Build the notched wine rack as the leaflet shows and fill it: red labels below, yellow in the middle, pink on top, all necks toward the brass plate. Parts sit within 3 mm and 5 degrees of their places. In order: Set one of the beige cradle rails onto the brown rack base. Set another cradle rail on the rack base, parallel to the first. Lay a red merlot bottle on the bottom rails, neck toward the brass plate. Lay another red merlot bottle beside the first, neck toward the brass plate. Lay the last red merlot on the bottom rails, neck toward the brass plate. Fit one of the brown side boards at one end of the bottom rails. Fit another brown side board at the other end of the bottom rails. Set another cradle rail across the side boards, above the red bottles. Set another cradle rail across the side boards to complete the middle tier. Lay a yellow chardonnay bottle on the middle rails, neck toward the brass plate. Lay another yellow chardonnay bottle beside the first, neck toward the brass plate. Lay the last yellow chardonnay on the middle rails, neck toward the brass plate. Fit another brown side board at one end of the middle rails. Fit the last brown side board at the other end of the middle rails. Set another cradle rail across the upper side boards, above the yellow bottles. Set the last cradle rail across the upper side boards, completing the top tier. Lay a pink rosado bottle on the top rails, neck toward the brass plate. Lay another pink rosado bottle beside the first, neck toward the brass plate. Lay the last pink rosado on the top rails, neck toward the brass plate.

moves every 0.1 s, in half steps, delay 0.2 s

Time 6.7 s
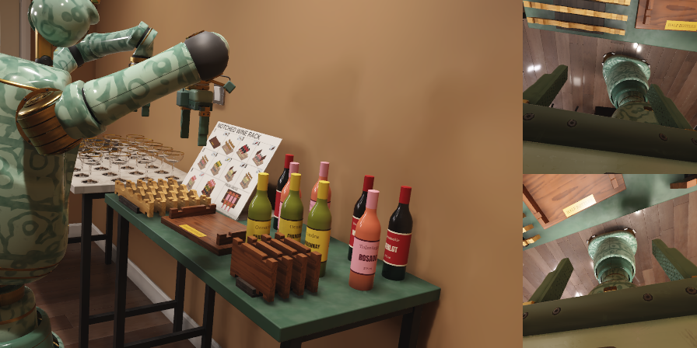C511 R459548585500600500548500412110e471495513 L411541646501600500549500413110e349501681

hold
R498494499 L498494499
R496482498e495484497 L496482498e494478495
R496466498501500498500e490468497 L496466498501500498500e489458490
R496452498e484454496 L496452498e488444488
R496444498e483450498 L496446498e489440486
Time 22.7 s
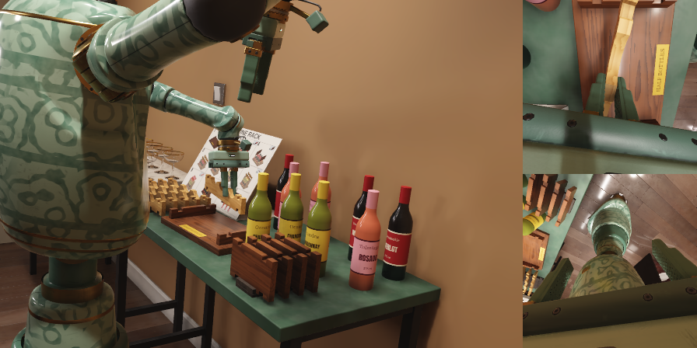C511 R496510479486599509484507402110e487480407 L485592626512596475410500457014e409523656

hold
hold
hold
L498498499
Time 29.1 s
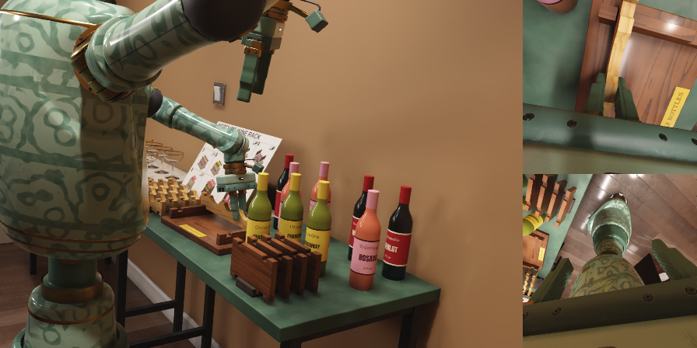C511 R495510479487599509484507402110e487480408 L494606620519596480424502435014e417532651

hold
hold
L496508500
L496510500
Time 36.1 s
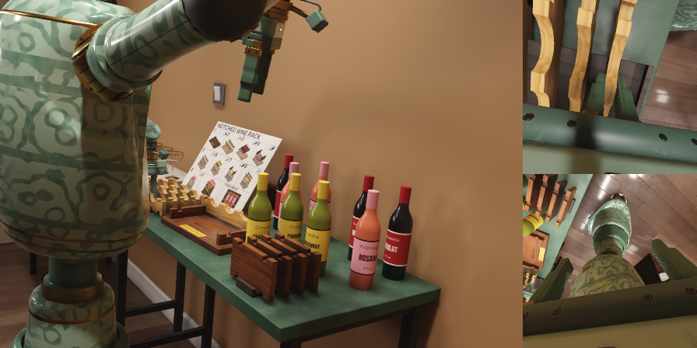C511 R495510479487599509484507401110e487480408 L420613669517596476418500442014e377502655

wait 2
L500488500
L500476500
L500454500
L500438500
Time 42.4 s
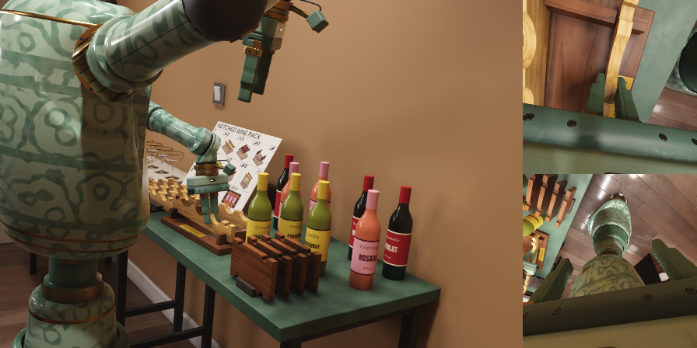C511 R495510479487599509484507401110e487479407 L474606604519596480424501435014e404534652

L500500500
L497500501
hold
hold
hold
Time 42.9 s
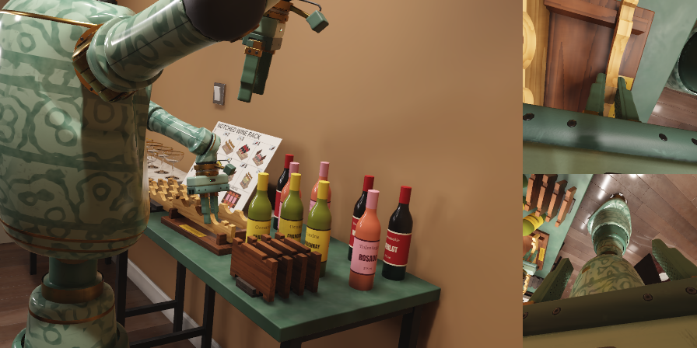C511 R495510479487599509484507401110e487480408 L474606604519596480424501435014e404535652

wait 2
L497498501
L496496503498500499500
hold
L496500503497500496500
L496504503
L496508503
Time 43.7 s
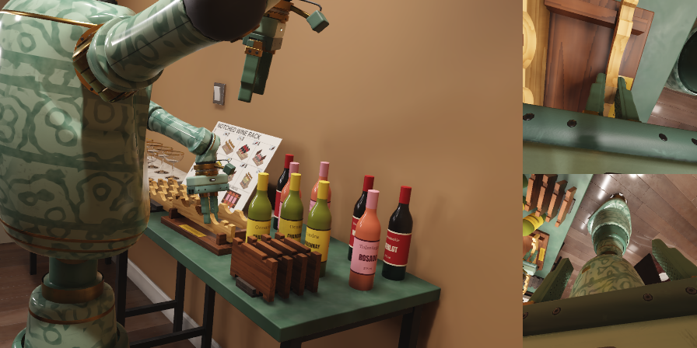C511 R495510479487599509484507401110e487479408 L474606604519596479424501435014e403534652

L496510504
hold
hold
L496510504
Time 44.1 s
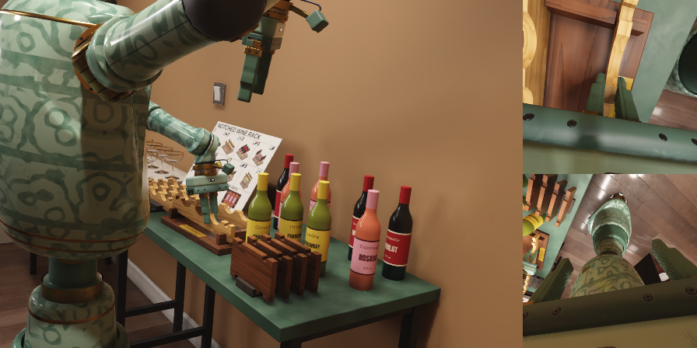C511 R495510479487599509484507402110e487479407 L474606604521595478424502435014e403534652

L496512504
L496514504500502500500
L495518506498502499500
L495520506
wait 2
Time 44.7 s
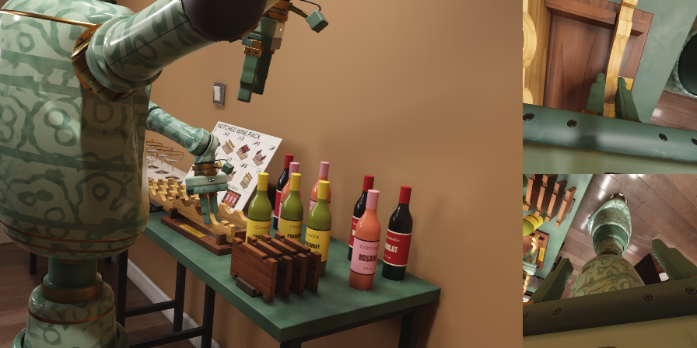C511 R495510479487599509484507402110e487480407 L474606604522595476424501435014e402534652

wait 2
L496516504500500500500
L495518506498500499500
L495518506
L496512504
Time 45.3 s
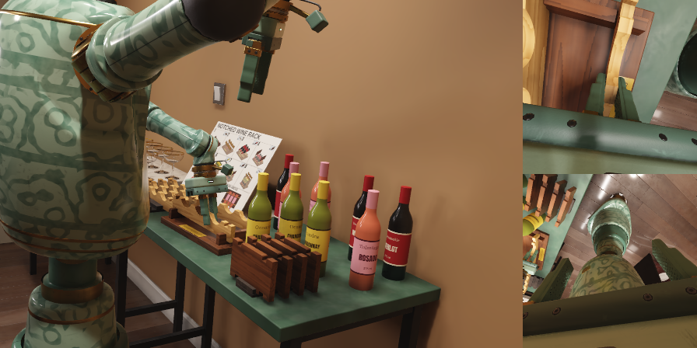C511 R495510479487599509484507402110e487480408 L474608605522594476423502436014e401534652

L496512504500498500500
hold
hold
L499500502500500500500
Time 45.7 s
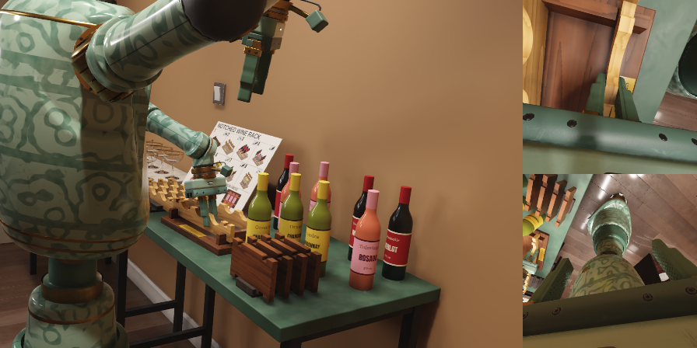C511 R495510479487599509484507402110e487479408 L474608605523594474424501436014e401534652

hold
hold
hold
L500498500
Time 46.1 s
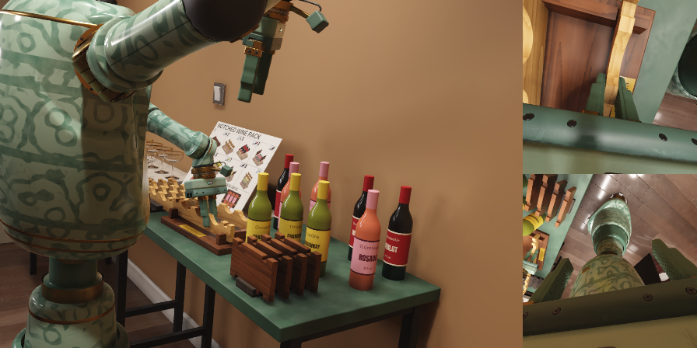C511 R495510479487599509484507401110e487480408 L474608605523594474423501436014e401534652

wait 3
L498500499500500500516
hold
hold
L500498500
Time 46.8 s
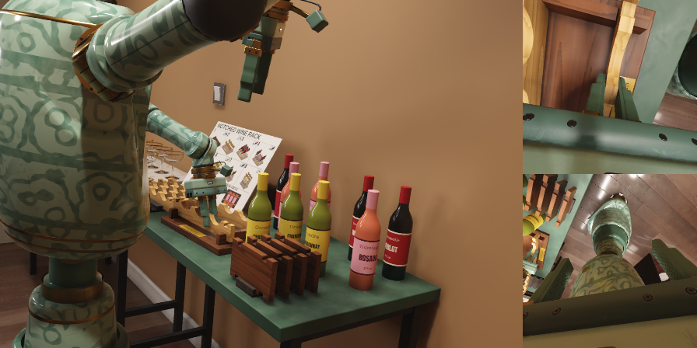C511 R495510479487599509484507401110e487479408 L474608605523594474423501436030e401534652

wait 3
L499498502
L498492504502500501500
L502474505501500503500
L510452507500502504500
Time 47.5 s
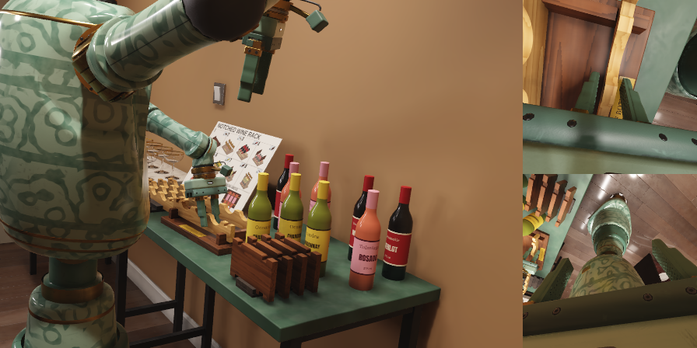C511 R495510479487599509484507401110e487480408 L474608605523594474423501436030e401534652

L524432510499506506500
L536422513500508509500
L547418519499512511500
L555420525498512513526
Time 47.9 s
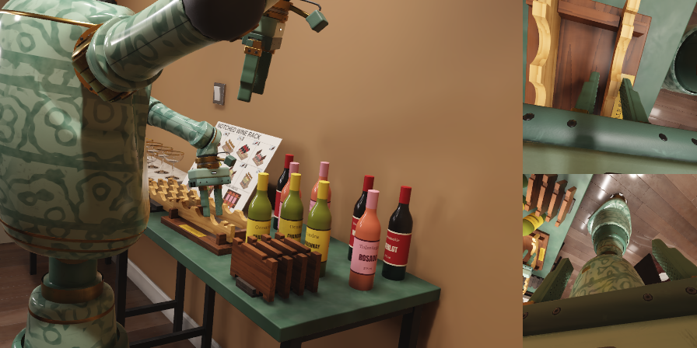C511 R495510479487599509484507401110e487479408 L477597607519595474422499438030e405529654

L560422532501510512500
L563426540504508511500
L563432549507504508500
L565438554509502504500
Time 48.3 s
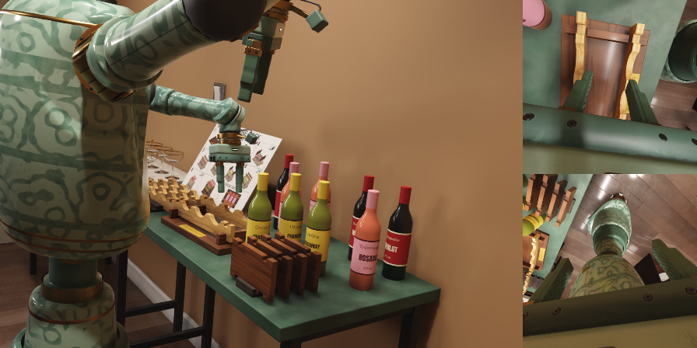C511 R495510479487599509484506401110e487479408 L488581613509596474418492444056e418525653

L565442559511500501500
L566442561513498502500
L566446564513496502500
L568450565514496503500
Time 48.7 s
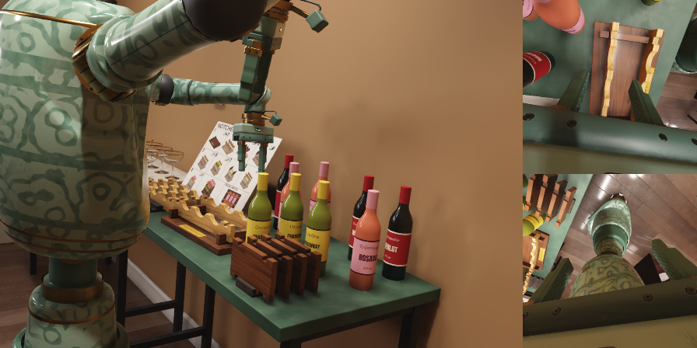C511 R495510479487599509484506401110e487479408 L502568624506598479417493445056e430520651

L566460569516494504500
L566468570519492503500
L559482565519490503500
L550492556518490504500
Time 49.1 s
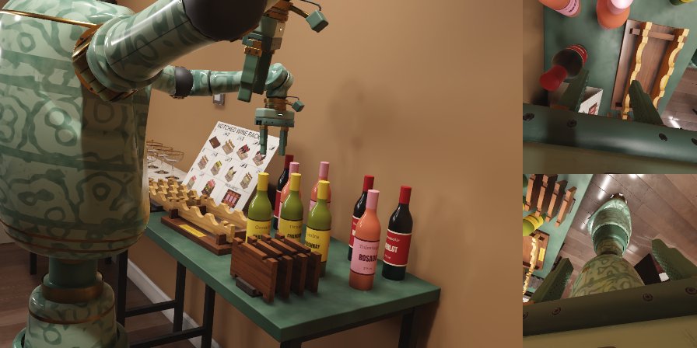C511 R495510479487599509484506401110e487479408 L516558638503599489419496441056e444513645

L535498542513492504500
L522500527508494502500
hold
L503500504
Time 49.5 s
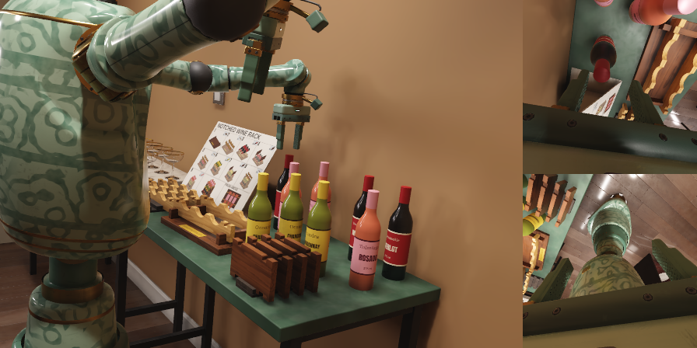C511 R496510479487599509484506401110e487479408 L525556648500600498423499437056e455510637

L499500502503500499500
hold
L500502500
L501508498
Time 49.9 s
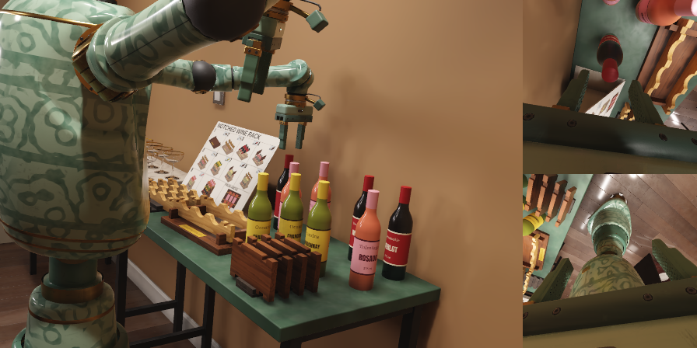C511 R495510479487599509484507401110e487480408 L526557649501600500423500436056e455510637

L502518496
L502536496501502498500
L502552496
L501562498
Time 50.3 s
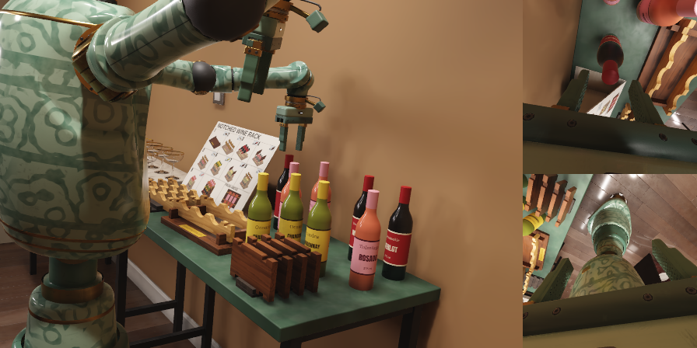C511 R495510479487599509484507401110e487480408 L527559649501600500423500436056e455512636

L500560500
L500544500
L498528499
L498514499
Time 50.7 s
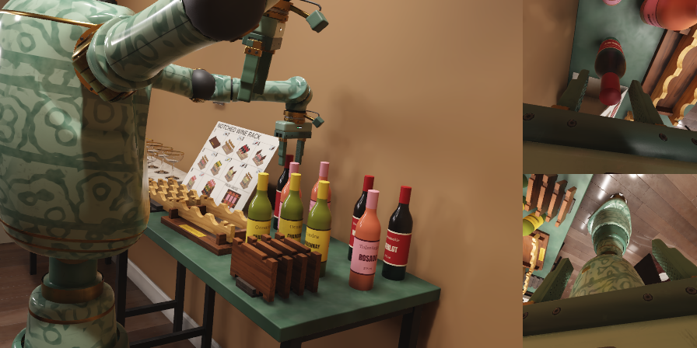C511 R495510479487599509484507401110e487480408 L527572649501600500423501437056e455517635

hold
hold
L500498500500500500460
L500498500500500500460
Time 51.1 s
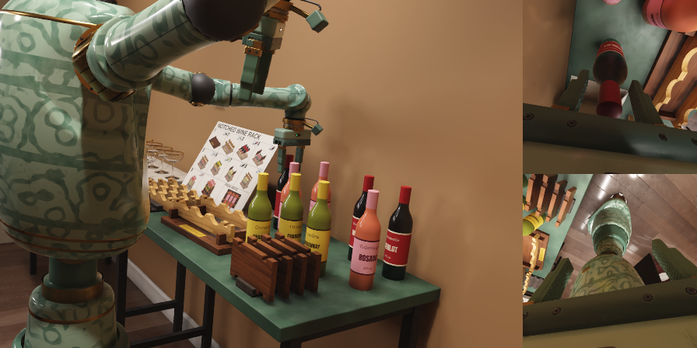C511 R495510479487599509484507401110e487480408 L527574649501600500423501436056e455518635

L500498500500500500460
L498498499500500500490
L498498499498500499490
L498498499498500499490
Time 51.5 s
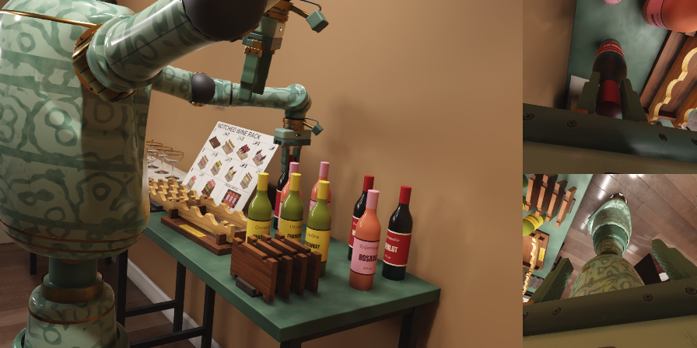C511 R495510479487599509484507401110e487480408 L527574649501600500423501436029e455518635

L500498500500500500500
hold
hold
hold
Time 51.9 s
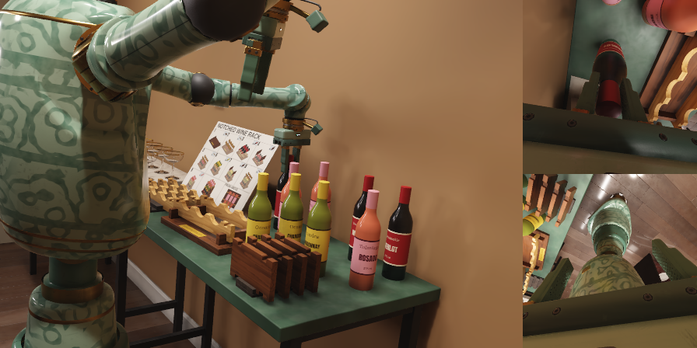C511 R495510479487599509484507401110e487480408 L527574649502600500423501437029e455518635

hold
L498486499
L498468499
L500438500
L500412500
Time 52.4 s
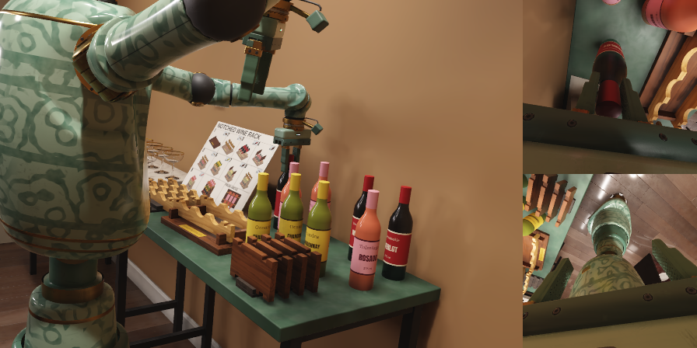C511 R496510480487599509484506401110e487480408 L527572649501600500423501436029e455517635

L501402498
L501406498
L501428498
L500450500
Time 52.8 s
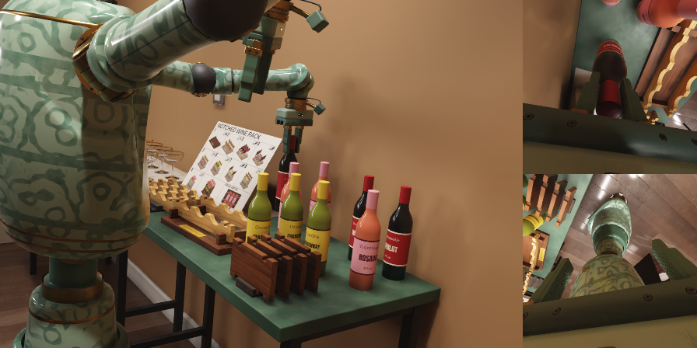C511 R495510479487599509484506401110e487479408 L527555649501600500423500437029e456509636

L498474499
hold
hold
hold
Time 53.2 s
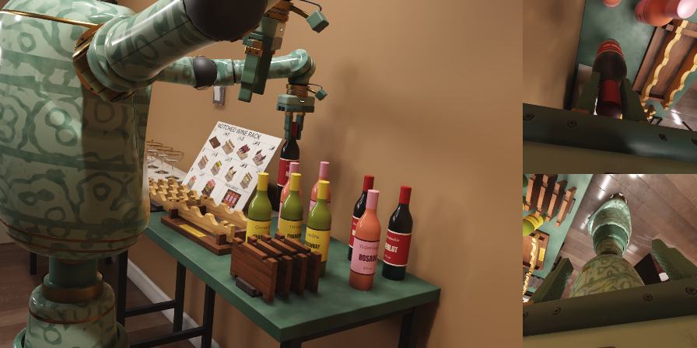C511 R496510480487599509484506401110e487480408 L527549649501600500423501437029e456507637

hold
B493503500
B481507500
B467512500
B456515500
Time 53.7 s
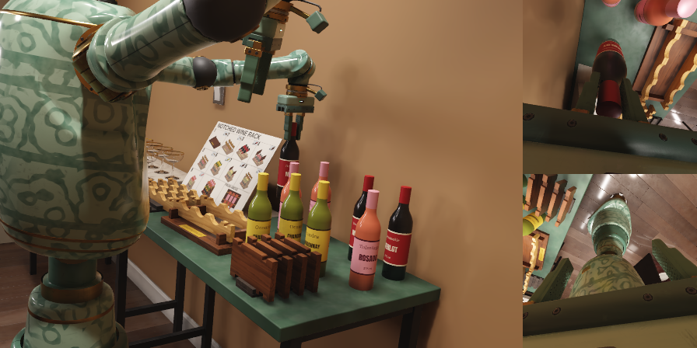C511 R494511480486599509484506401110e484480408 L525550649501600500423501437029e452507637

B448518500
B445519500
B445520500
B450518500
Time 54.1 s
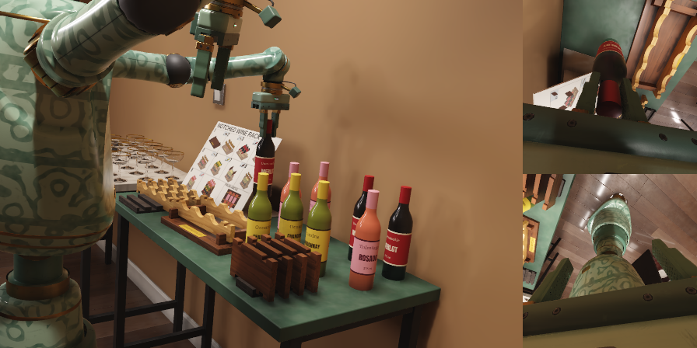C511 R471510480487599509484507401110e462479408 L502549649501600500423501437029e431507637

B459515500
B471510500
B484505500
hold
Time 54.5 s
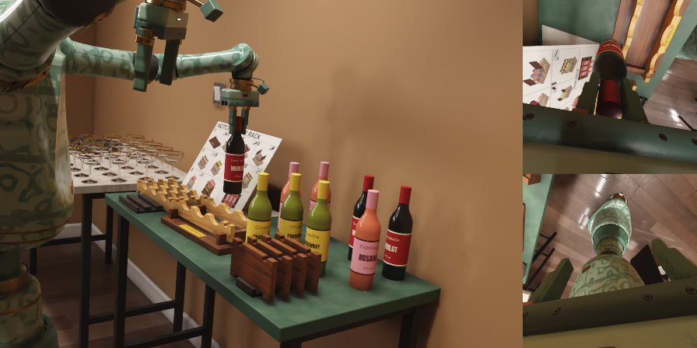C511 R451510480487599509484507401110e444479408 L482549649502600500423501437029e412507637

hold
hold
hold
hold
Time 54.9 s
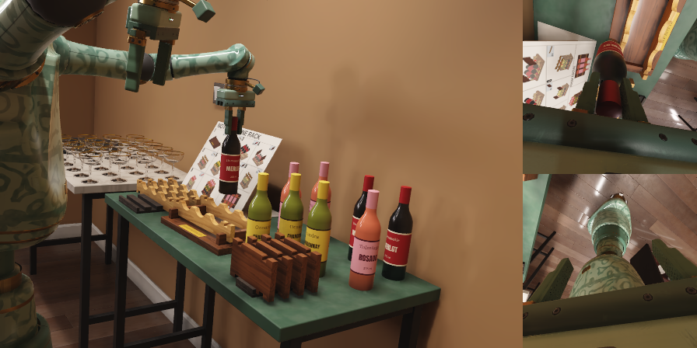C511 R451510480486599509484506401110e442480408 L483549649501600500423501437029e411507637

hold
hold
L499496497501500498500
L497498496504502496500
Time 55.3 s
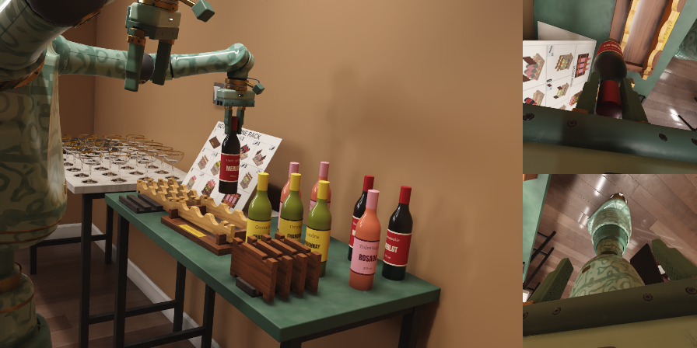C511 R451510480487599509484506401110e442480408 L482549649501600500423501437029e411507637

L498502495506502492500
L500506491509504491500
L500510487512506486500
L499512484514506480500
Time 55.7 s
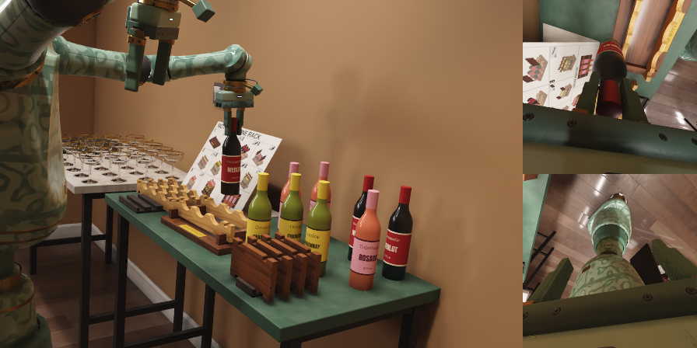C511 R451510480487599509484506401110e442480408 L482551648507600504422508438029e407509640

L498516481516506477500
L500518478520508474500
L501520476520510472500
L501520476520510470500
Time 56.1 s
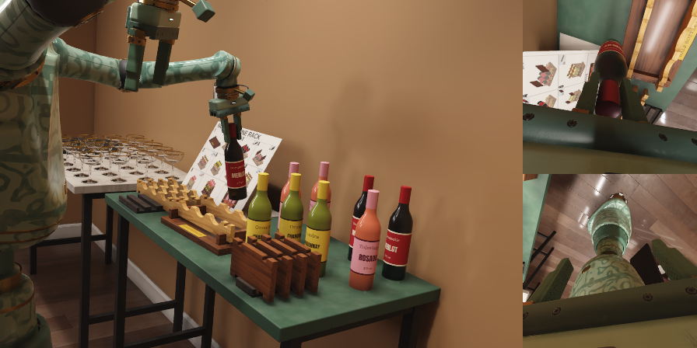C511 R451510480487599509484507401110e442480408 L483555644524596516422529444029e399515645

L501520476520510470500
L499518475520510470500
L500518473520510470500
L499518475519508467500
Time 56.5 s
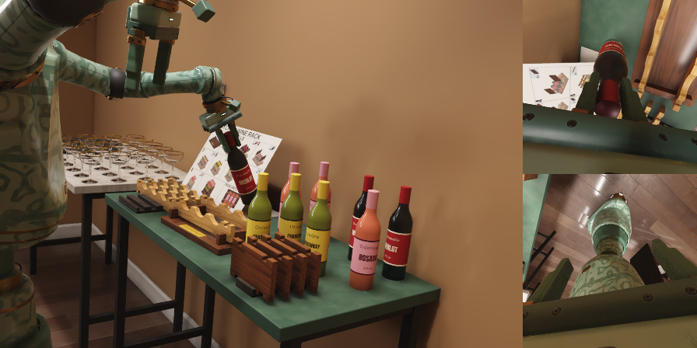C511 R451510480487599509484507401110e442480408 L483560639547584527429554455029e390522648

L501518476519508467500
L500518473519508467500
L497518470519508467500
L495518466519506467500
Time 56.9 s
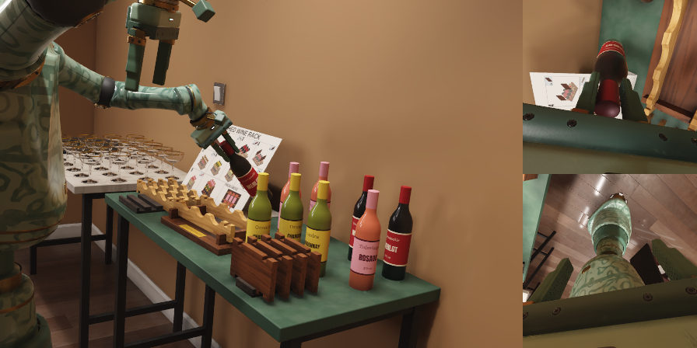C511 R451510480487599509484507401110e442480408 L484564634567566533442575468029e383529649

L490520457516502468500
L485524448516498468500
L478528436516494468500
L473530429519490467500
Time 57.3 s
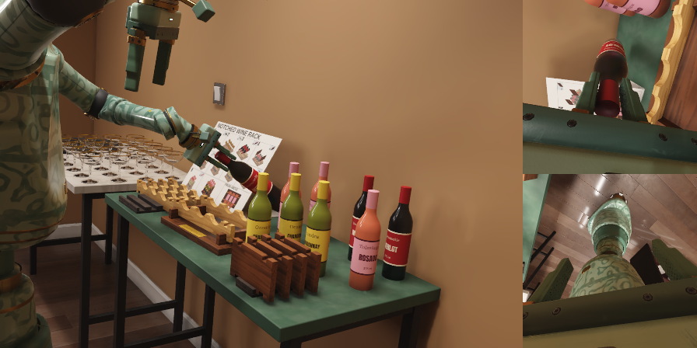C511 R451510480487599509484506401110e442480408 L482570626581545538461589478029e379539646

L468530420519486467500
L465534413520484470500
L464536411519484471500
L464536415518484473500
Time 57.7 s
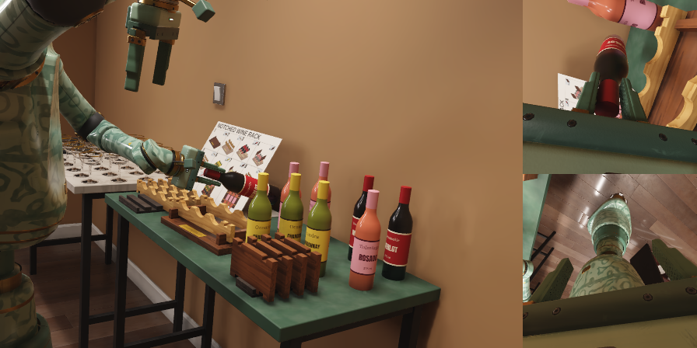C511 R451510480487599509484506401110e442479408 L476577610583522551483598486029e378557632

L468534426516488477500e503552417
L473530437514490480500e504538428
L480524454512492484500
L484518465511494487500
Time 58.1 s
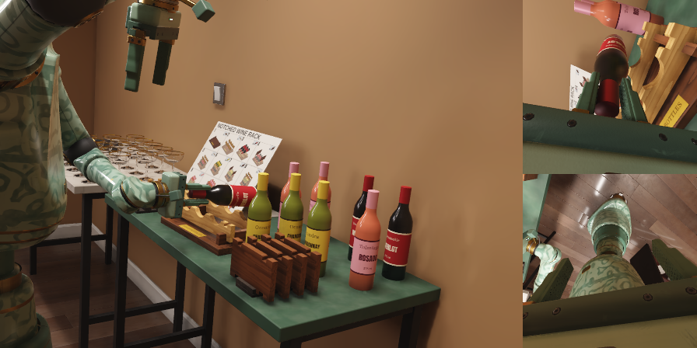C511 R451510480487599509484506401110e443480408 L470586595578504562499600496029e379569613

L490512479507498490500
L494508490
hold
hold
